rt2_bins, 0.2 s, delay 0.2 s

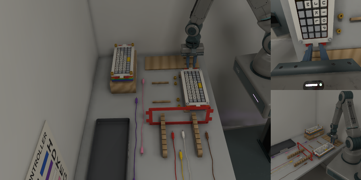R 366 -198 62, 0 0 -100, 99 -14 0, 22. Base. Camera 739 930 980, -4 -73 -68, -99 12 -7

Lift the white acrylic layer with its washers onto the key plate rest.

0 128 128 124 128 128 128 205 128 128 128
